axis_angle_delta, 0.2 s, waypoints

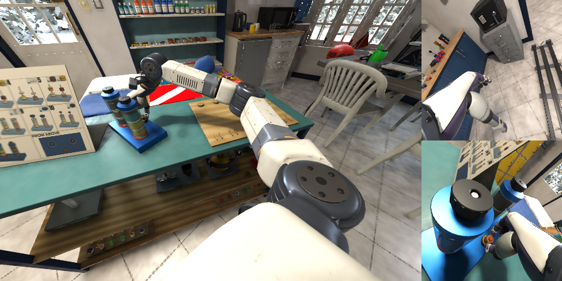R 669 -208 66, -3 6 -100, 87 50 0, 8, tips 14 31 124, 15 62 125, 7 45 63, -10 42 56, -22 41 51. L 101 731 167, 0 0 -100, 12 -99 0, 96, tips 15 12 123, 21 -106 124, 4 -106 125, -13 -107 122, -28 -104 102. Base. Head -45 44. Camera 109 -58 405, 51 -51 -70, -71 -71 0

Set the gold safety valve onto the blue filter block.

right position: 0.0 0.0 -0.1; rotation: 0.23 0.96 0.13 0.1; gripper: 0.0; thumb: 0.1 0.1 -0.1; index: 0.0 -0.1 -0.1; middle: 0.0 0.0 0.1; ring: 0.0 0.0 0.1; little: 0.0 0.0 0.1
left position: 0.0 0.0 0.0
base: 0.0 0.0 0.0
head: 0.2 0.0
